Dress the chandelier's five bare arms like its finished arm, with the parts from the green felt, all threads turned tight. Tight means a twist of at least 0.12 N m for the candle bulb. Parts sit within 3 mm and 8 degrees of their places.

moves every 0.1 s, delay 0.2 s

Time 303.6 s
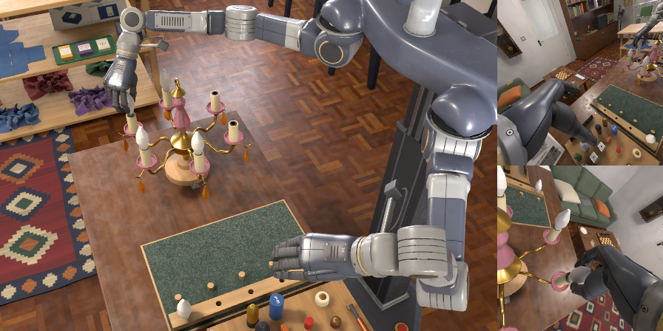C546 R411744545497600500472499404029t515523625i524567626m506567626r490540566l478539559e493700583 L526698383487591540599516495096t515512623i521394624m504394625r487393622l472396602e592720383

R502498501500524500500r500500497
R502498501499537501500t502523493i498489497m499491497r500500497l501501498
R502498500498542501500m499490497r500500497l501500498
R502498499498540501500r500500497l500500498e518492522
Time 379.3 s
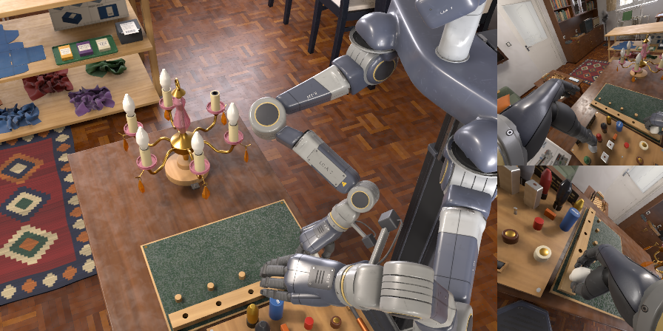C546 R541793444500600500405500469027t515526624i524567625m506568625r491540561l479539555e511718500 L522698372493591542597516480096t515512623i521394624m504394625r487393622l472396602e586720363

R499473503e494485502
R495465506500498500500e489477509
R489458510500494500500r500501499l500501499e486473520
R483456516500492500500e483468533
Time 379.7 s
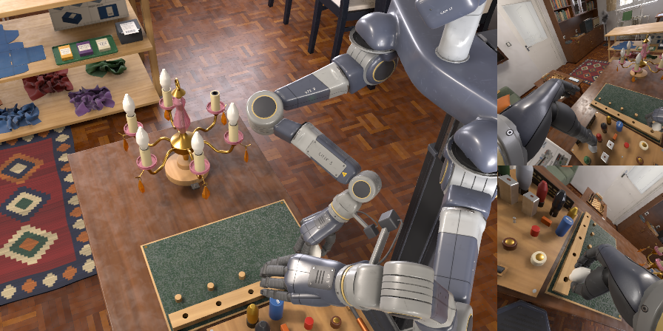C546 R541782444500600500405500468027t515525624i524567625m506568625r490541558l479540553e509714501 L522698372493591542597516480096t515512623i521394624m504394625r487393622l472396602e586720363

R478458521500491500500e484466544
R474462524500490500500r500501499l500501499e488466554
R472465526500489500500e494466563 Le500500500
R470468527500488500500e502468570
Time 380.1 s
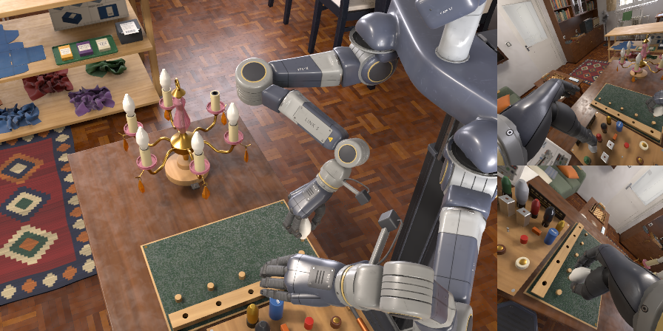C546 R532764451500600500410500456027t515525624i524567625m506568625r490541557l478541552e502700514 L522698372493591542597516480096t515512623i521394624m504394625r487393622l472396602e586720363

R468471528500488500500e511472574
R467473530500489500500e520476574
R467474531500488500500
R466476532500487500500
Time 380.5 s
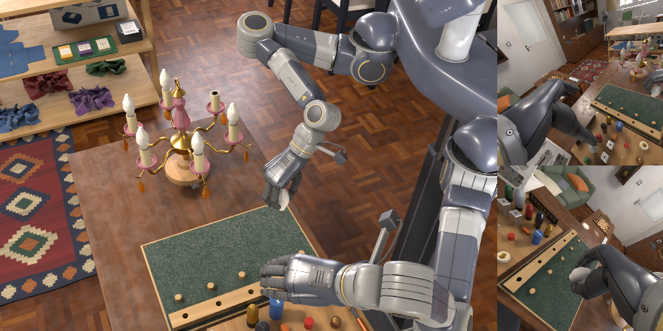C546 R518750463500600500419500441027t515525624i524567625m506568625r490542556l478542551e502686544 L522698372493591542597516480096t515512623i521394624m504394625r487393622l472396602e587720363

R466477533500488500500e536503558
R467479535500488500500e535513547
R469481537500487500500
R471483540500486500500
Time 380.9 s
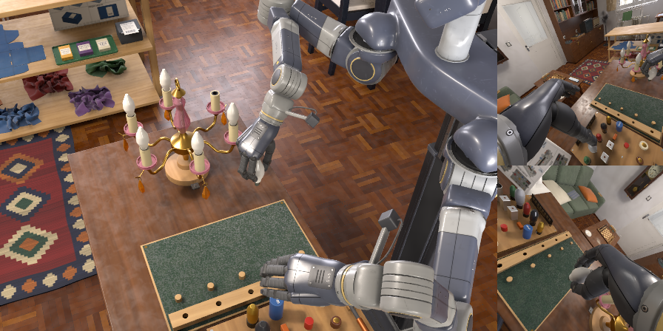C546 R502739477500600500432500427027t515525624i524567625m506568625r490542556l478542551e516681573 L522698372493591542597516480096t515512623i521394624m504394625r487393622l472396602e587720363

R473485542500486500500
R475487544501487500500
R478490545501487500500e519516514 Le499499500
R481493547500486500500e516515511
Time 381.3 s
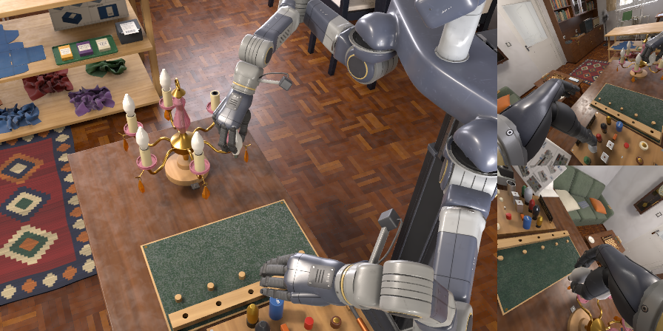C546 R489732495500600499448500415027t515525624i524567625m506568625r490542556l478542551e531687589 L522698372493591542597516480096t515512623i521394624m504394625r487393622l472396602e586720363

R483495549500486500500e515515509
R486498550501487501500e510514505
R489501551501487501500e509512504
R492503551501488500500t500514497r500501500e507507503
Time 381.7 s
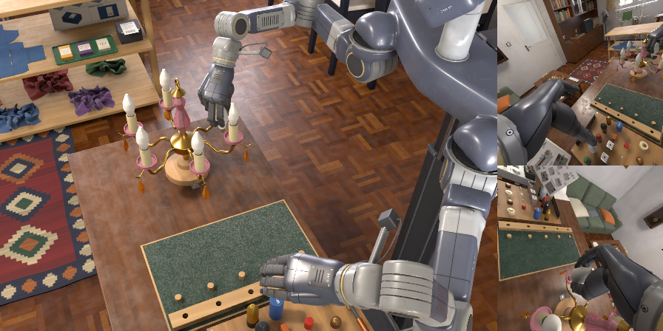C546 R480729516500600499466499406027t515525624i524567625m506568625r490542556l478542551e539694594 L522698373493591542597516480096t515512623i521394624m504394625r487393622l472396602e586720363

R494504551501488500500e505505502
R495506551501488500500e503505501
R495507551501489500500e500500500
R495509551501489500500e497496499
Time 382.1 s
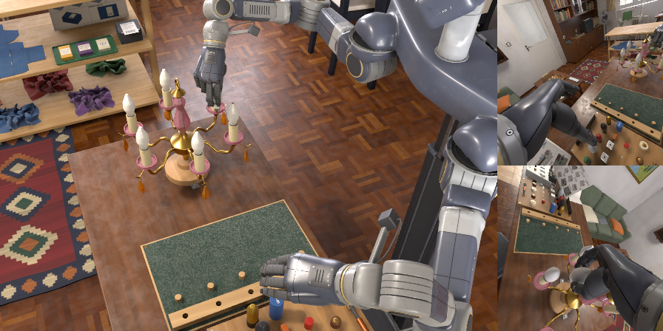C546 R476730539500600499484499401027t515526624i524567625m506568625r490543556l478542551e544698596 L522698373493591541597516480096t515512623i521394624m504394625r487393622l472396602e586721363

R496509549500490500500e494495498
R496510545501491500500e493495497
R497512538501493500500
R498511525501496500500
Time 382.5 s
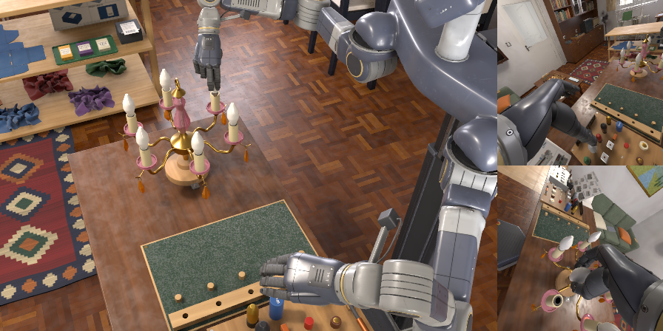C546 R473735562500600499500499400027t515526624i524567625m506568625r490543556l478542551e544698596 L522698373493591541597516480096t515512623i521394624m504394625r487393622l472396602e586720363

R499509513
R501505505
hold
hold
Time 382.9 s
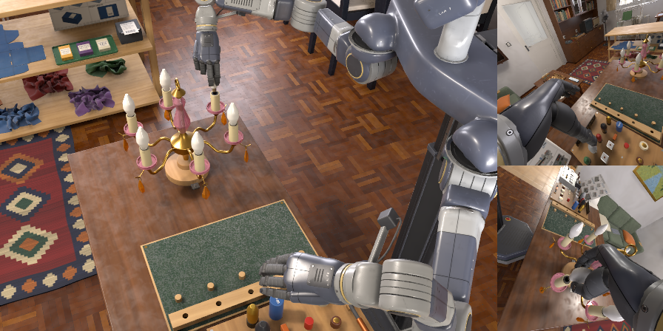C546 R472740572500600499505499400027t515526624i524567625m506568625r490543556l478542551e541699595 L521698373493591541597516480096t515512623i521394624m504394625r487393622l472396602e586720363

R501499500
hold
R501500500501500500500
R502500499502500501500
R503501498503500501500
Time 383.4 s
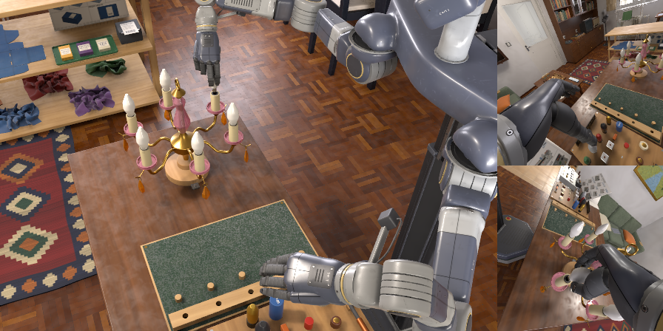C546 R472740572500600500505500400027t515526624i524567625m506568625r490543556l478542551e541699595 L522698373493591541597516480096t515512623i521394624m504394625r487393622l472396602e586721363

R503502499503500501500
R502502500
R501503500
R501504499
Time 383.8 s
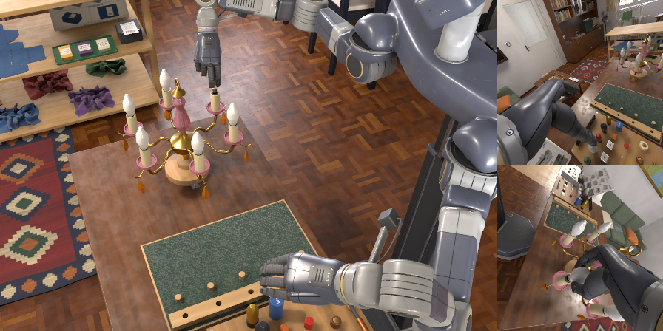C546 R472741572499600504505504400027t515526624i524567625m506568625r490543556l478542551e543699596 L522698373493591541597516480096t515512623i521394624m504394625r487393622l472396602e586721363

R501504499
R501504500
R501504500
hold
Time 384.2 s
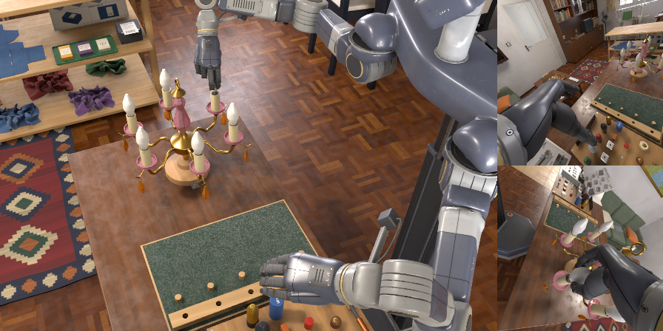C546 R472743571499600504505504400027t515526624i524567625m506568625r490543556l478542551e543700596 L522698373493591541597516480096t515512623i521394624m504394625r487393622l472396602e586721363

R501500500
hold
hold
R500500500500508500500t501520494i498490497m500490497
R500500499500519501500t501522493i498489497m500489496e515500507
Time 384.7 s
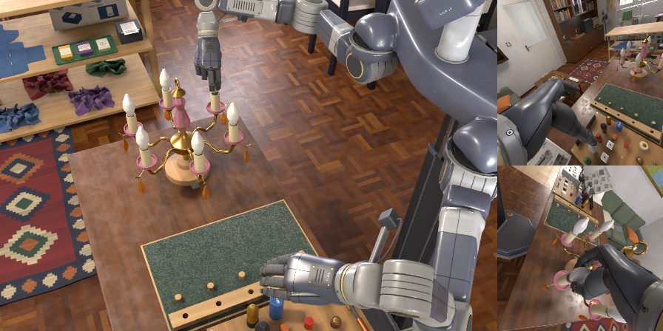C546 R472744571499600504505504400027t515526624i524567625m506569625r490543556l478542551e543700595 L522698373493591541597516480096t515512623i521394624m504394625r487393622l472396602e586721363

R500501500500534502500t501524492i498488496m500488496
R500501500500547502500i498488497
R500500500499552503500e544503511
R500500500499551503500
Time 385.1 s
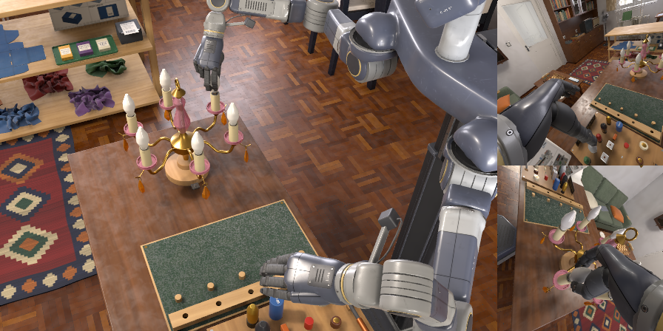C546 R472744571500600505467504406026t515526624i523567625m506568625r490543556l478542551e551701599 L522698373493591542597516480096t515512623i521394624m504394625r487393622l472396602e586720363

R500500501499547503500e532487506
R500500501499543503500
R500500501500540502500e511485502
R500500501500539502500
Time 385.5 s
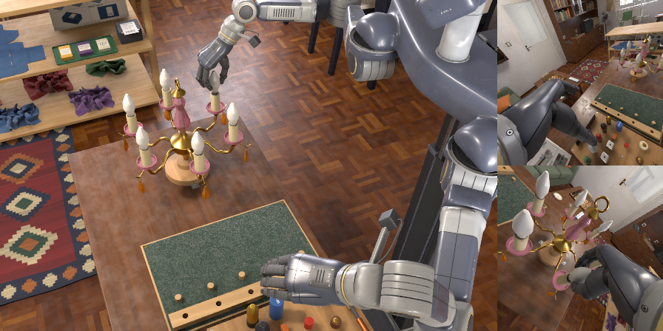C546 R472744571499600504411502454026t515526624i523567625m507568625r490543556l478542551e568699603 L522698372493591542597516480096t515512623i521394624m504394625r487393622l472396602e586720363

R500500501499539502500
R500501501499540502500
R500500502500543502500
R500500502500545502500
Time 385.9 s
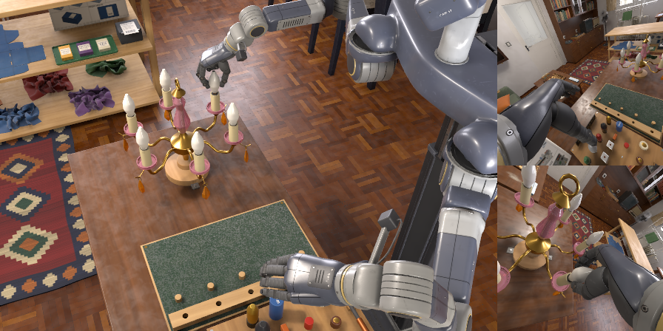C546 R472744571500600504401499512026t515527624i523567625m507569625r490543556l478542551e569693603 L522698372493591542597516480096t515512623i521394624m504394625r487393622l472396602e586721363

R501500502500549503500
R501500502500553503500
R501500502500554502500e445501479
R502500502500552502500t502517495i499490497m500490496e452484477
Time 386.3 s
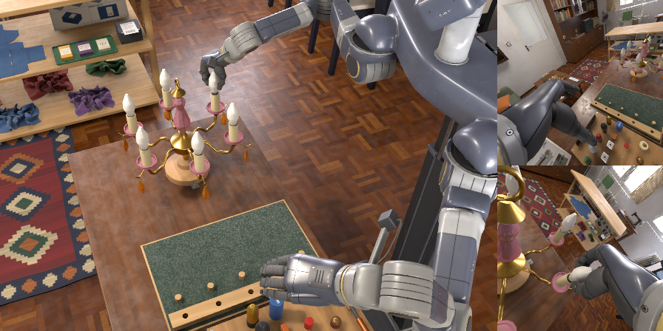C546 R472744571499600504433496574026t515527624i523567625m507569626r490543556l478542551e555692600 L522698372493591542597516480096t515512623i521394624m504394625r487393622l472396602e586721363

R502500502500539502500t501506499i500497499m500497499e465473479
R502499502501523501500t500499500i500501500m500501500e478476484
R502499501500504500500t500498500i499503500m500503500e494479493
R502499501500486499500t500498500i499504500m500504500e509484503
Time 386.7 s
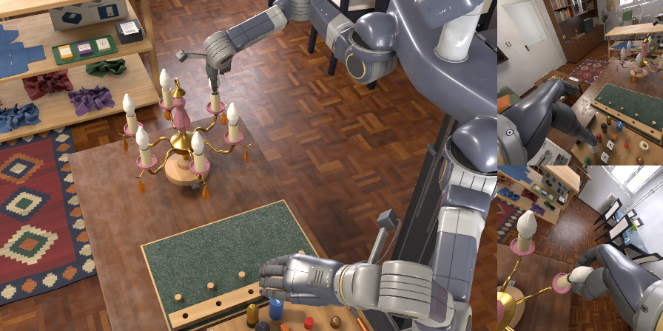C546 R471744571499600504494496600027t515525624i524567625m507569625r490543556l478542551e535686592 L521698372493591542597516480096t515512623i521394624m504394625r487393622l472396602e586721363

R502499501500467498500t500497500i500504500m500504500
R502500500500453498500i500503500
R502500500500447498500
R501499499500446498500i500501500r500499502l500499501
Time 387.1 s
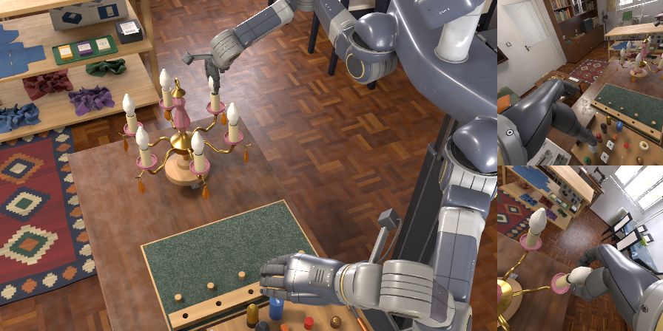C546 R472744571500600504463496593036t515522624i523572625m507573626r490543556l478542551e539679593 L522698372493591542597516480096t515512623i521394624m504394625r487393622l472396602e586720363

R500499499500450498500l501498503e545504513
R500500499500454499500t500499500r500498506l501498506
R501500499499458499500i501500500r500499504l500500504e530504505
R501499500499462499500m500499500l500499502
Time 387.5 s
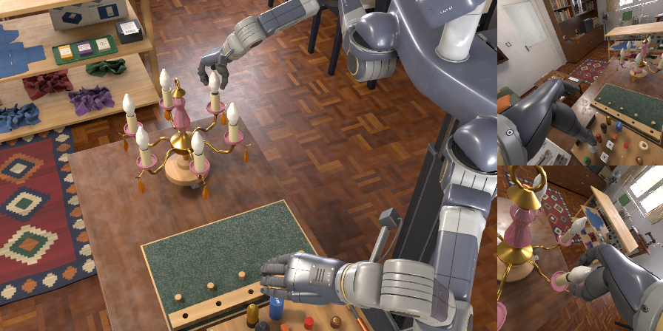C546 R472744571501600505408499540037t515521624i523573625m507574626r490542558l478540553e560680601 L522698373493591542597516480096t515512623i521394624m504394625r487393622l472396602e586720363

R500497500500464500500r500500502l500500502
R500498500500464500500
R500499500500464499500r500500502e499535502
R500499500500463499500r500500502l500500501e488546499
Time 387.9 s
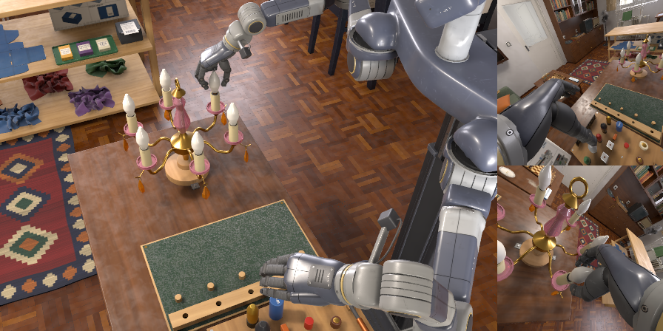C546 R472744571500600505401501483038t515520624i524573625m507573626r490541563l478540557e570683603 L522698373493591542597516480096t515512623i521394624m504394625r487393622l472396602e586720363

R500499500500458498500e477547495
R501500501500452498500r500500502l500500501
R501501500501448498500t500504500i500495500m500494500l501499501
R501499500501446498500r500499501e451492488
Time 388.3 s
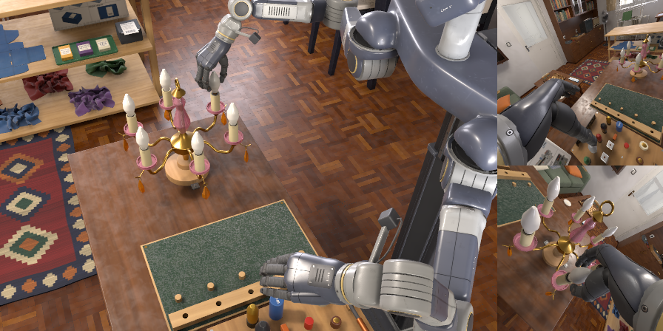C546 R472744571500600504429503429038t515520624i524573625m507573626r490541565l478540558e565701602 L522698373493591541597516480096t515512623i521394624m504394625r487393622l472396602e586720363

R501499500501453498500t500504500i500495500m500494500
R501498500501468499500t500504500i500495500m500496500
Rt501507499i499496499m499496498r500500499
R502498500501505500500t501515497i499494498m499493497r500500497l500500498
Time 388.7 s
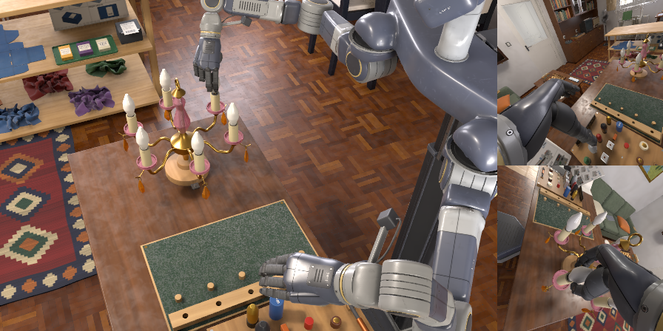C546 R472745571499600504495503400029t515523624i524568626m507567626r490540566l479539559e547702597 L521698373493591541597516480096t515512623i521394624m504394625r487393622l472396602e586720363

R502499501501524500500t501520494i499491497m499491496l501500497
R502499501500542502500r500500497e537506513
R502498500500551503500t503522494i498488497m500488496r500500497l501501497
R502498499500552503500t503522494e544499510
